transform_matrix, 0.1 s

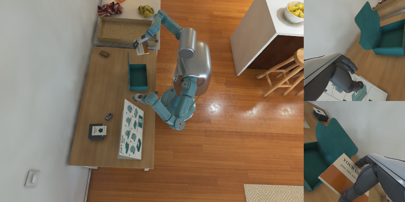R 483 -157 295, 4 -9 -100, 97 25 1, 96, tips 15 -12 123, 21 105 124, 4 104 126. L 473 336 222, 0 0 -100, -89 46 0, 35, tips 15 -22 124, 21 -72 125, 5 -72 125. Base. Camera 442 917 1544, -5 -41 -91, -100 -2 6
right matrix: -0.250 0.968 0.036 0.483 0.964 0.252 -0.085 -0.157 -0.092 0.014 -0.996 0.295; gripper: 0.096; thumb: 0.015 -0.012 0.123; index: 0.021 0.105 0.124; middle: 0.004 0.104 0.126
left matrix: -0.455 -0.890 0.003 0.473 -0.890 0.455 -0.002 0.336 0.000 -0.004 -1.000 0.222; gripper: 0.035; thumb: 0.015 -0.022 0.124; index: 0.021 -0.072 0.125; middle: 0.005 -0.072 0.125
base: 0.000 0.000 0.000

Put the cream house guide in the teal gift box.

right matrix: -0.225 0.974 0.034 0.473 0.970 0.227 -0.086 -0.111 -0.092 0.014 -0.996 0.247; gripper: 0.086; thumb: 0.016 0.016 0.127; index: 0.021 0.094 0.127; middle: 0.004 0.092 0.126
left matrix: -0.456 -0.890 0.004 0.473 -0.890 0.456 -0.002 0.336 0.000 -0.005 -1.000 0.222; thumb: 0.015 -0.021 0.124; index: 0.021 -0.073 0.126; middle: 0.005 -0.072 0.126
